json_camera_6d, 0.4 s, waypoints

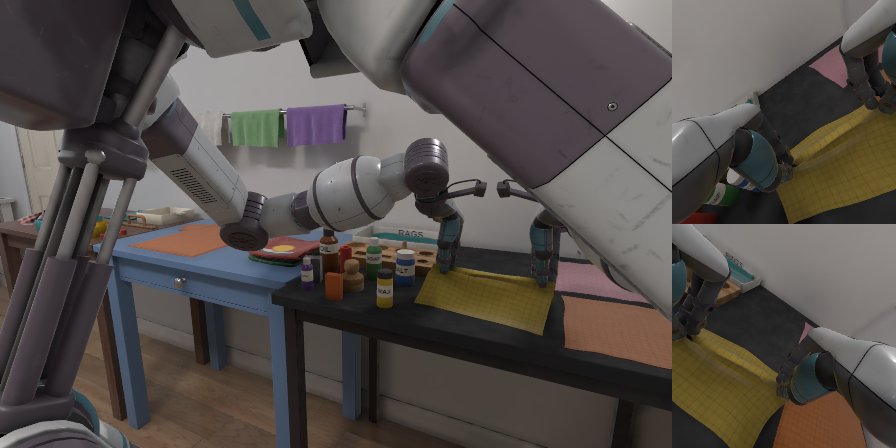R 412 104 723, 2 98 21, 47 -19 86, 0, tips 21 51 154, 30 69 154, 5 62 154. L 249 89 814, 2 98 21, -49 19 -85, 0, tips 21 -41 153, 30 -58 154, 6 -58 153. Base. Camera 1120, -1 -98 -21
{"right": {"position": [0.412, 0.104, 0.723], "rotation": [-0.884, -0.082, 0.460, 0.466, -0.192, 0.863], "gripper": 0.000, "thumb": [0.021, 0.051, 0.154], "index": [0.030, 0.069, 0.154], "middle": [0.005, 0.062, 0.154]}, "left": {"position": [0.249, 0.089, 0.814], "rotation": [0.870, 0.088, -0.484, -0.492, 0.194, -0.849], "gripper": 0.000, "thumb": [0.021, -0.041, 0.153], "index": [0.030, -0.058, 0.154], "middle": [0.006, -0.058, 0.153]}, "base": [0.000, 0.000, 0.000]}

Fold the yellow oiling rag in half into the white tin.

{"right": {"position": [0.425, 0.054, 0.738], "rotation": [-0.884, -0.074, 0.461, 0.466, -0.190, 0.864], "gripper": 0.000, "thumb": [0.024, 0.070, 0.147], "index": [0.029, 0.058, 0.150], "middle": [0.006, 0.056, 0.151]}, "left": {"position": [0.262, 0.038, 0.827], "rotation": [0.869, 0.091, -0.487, -0.495, 0.190, -0.848], "gripper": 0.000, "thumb": [0.023, -0.057, 0.148], "index": [0.029, -0.049, 0.150], "middle": [0.006, -0.054, 0.152]}, "base": [0.000, 0.000, 0.000]}
